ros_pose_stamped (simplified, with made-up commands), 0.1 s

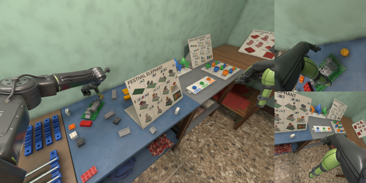R 451 -308 356, -1 0 -100, 100 1 -1, 96, tips 15 -12 123, 21 106 124, 4 106 125, -13 107 122, -28 104 102. L 595 389 98, 0 0 -100, -25 -97 0, 96, tips 15 11 123, 24 -103 125, 7 -106 125, -10 -40 66, -21 -39 60. Base. Camera 106 14 597, 75 13 -65, 17 -99 0
right_pose: {position: {x: 0.4509, y: -0.3084, z: 0.3564}, orientation: {x: -0.705, y: -0.710, z: 0.002, w: 0.001}}
right_gripper: {position: 0.0960}
right_thumb: {thumb_x: 0.0150, thumb_y: -0.0120, thumb_z: 0.1231}
right_index: {index_x: 0.0211, index_y: 0.1057, index_z: 0.1242}
right_middle: {middle_x: 0.0040, middle_y: 0.1063, middle_z: 0.1253}
right_ring: {ring_x: -0.0125, ring_y: 0.1067, ring_z: 0.1216}
right_little: {little_x: -0.0281, little_y: 0.1044, little_z: 0.1022}
left_pose: {position: {x: 0.5954, y: 0.3893, z: 0.0977}, orientation: {x: -0.992, y: 0.125, z: 0.000, w: 0.001}}
left_gripper: {position: 0.0960}
left_thumb: {thumb_x: 0.0152, thumb_y: 0.0110, thumb_z: 0.1233}
left_index: {index_x: 0.0238, index_y: -0.1030, index_z: 0.1253}
left_middle: {middle_x: 0.0067, middle_y: -0.1062, middle_z: 0.1253}
left_ring: {ring_x: -0.0098, ring_y: -0.0404, ring_z: 0.0658}
left_little: {little_x: -0.0215, little_y: -0.0394, little_z: 0.0595}
base: {forward: 0.0000, left: 0.0000, turn_left: 0.000}

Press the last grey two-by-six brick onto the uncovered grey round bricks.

right_pose: {position: {x: 0.4513, y: -0.3082, z: 0.3559}, orientation: {x: -0.704, y: -0.710, z: 0.003, w: 0.002}}
left_pose: {position: {x: 0.6142, y: 0.3765, z: 0.0971}, orientation: {x: -0.979, y: 0.204, z: -0.001, w: 0.001}}
left_thumb: {thumb_x: 0.0152, thumb_y: 0.0125, thumb_z: 0.1231}
left_index: {index_x: 0.0239, index_y: -0.1048, index_z: 0.1246}
left_middle: {middle_x: 0.0066, middle_y: -0.1066, middle_z: 0.1252}
left_ring: {ring_x: -0.0098, ring_y: -0.0404, ring_z: 0.0659}
left_little: {little_x: -0.0210, little_y: -0.0395, little_z: 0.0596}
base: {forward: -0.0001, left: 0.0000, turn_left: 0.000}
